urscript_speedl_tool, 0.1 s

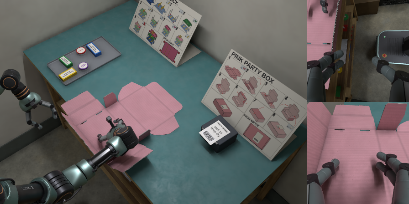R -200 1196 782, -43 67 60, 76 -9 64, 77, tips 0 -48 145, 12 46 147, -12 46 146. L -467 1147 797, 45 85 -27, -74 18 -65, 58, tips 0 38 146, 12 -37 147, -12 -37 147. Base. Camera 1231, 0 79 62, 100 0 0

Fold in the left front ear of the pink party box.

speedl(in_tool([0.000, 0.000, 0.000, 0.00, 0.00, 0.00]), a=5) # right
rq_move(98) # right
set_thumb([0.000, 0.000, 0.000]) # right
set_index([0.000, 0.000, 0.000]) # right
set_middle([0.000, 0.000, 0.000]) # right
speedl(in_tool([-0.004, 0.006, -0.003, 0.00, 0.00, 0.00]), a=5) # left
rq_move(138) # left
set_thumb([0.000, 0.000, 0.000]) # left
set_index([0.000, 0.000, 0.000]) # left
set_middle([0.000, 0.000, 0.000]) # left
set_base([0.000, 0.000, 0.00])
